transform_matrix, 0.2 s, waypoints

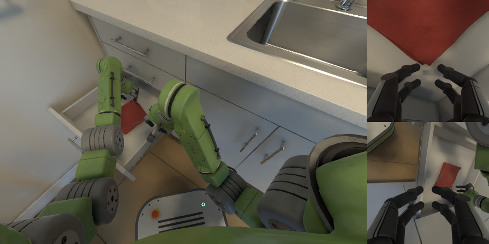R 410 27 685, 40 27 -88, 49 75 45, 16, tips 19 -16 146, 18 16 146, -18 16 146, -18 -16 147. L 717 178 534, 29 -3 -96, 28 96 5, 34, tips 18 27 147, 18 -23 147, -18 -22 147, -18 23 147. Camera 102 -12 1150, 53 -10 -84, -17 -98 0
right matrix: -0.778 0.485 0.399 0.410 0.605 0.749 0.269 0.027 -0.168 0.451 -0.877 0.685; gripper: 0.016; thumb: 0.019 -0.016 0.146; index: 0.018 0.016 0.146; middle: -0.018 0.016 0.146; ring: -0.018 -0.016 0.147
left matrix: -0.913 0.283 0.293 0.717 0.286 0.958 -0.034 0.178 -0.290 0.052 -0.956 0.534; gripper: 0.034; thumb: 0.018 0.027 0.147; index: 0.018 -0.023 0.147; middle: -0.018 -0.022 0.147; ring: -0.018 0.023 0.147

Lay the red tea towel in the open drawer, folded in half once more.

right matrix: -0.778 0.485 0.399 0.410 0.605 0.749 0.269 0.027 -0.168 0.450 -0.877 0.685; middle: -0.018 0.016 0.147
left matrix: -0.930 0.224 0.292 0.717 0.227 0.974 -0.025 0.175 -0.290 0.043 -0.956 0.535; gripper: 0.009; thumb: 0.018 0.014 0.142; index: 0.018 -0.001 0.139; middle: -0.018 -0.001 0.139; ring: -0.018 0.001 0.139
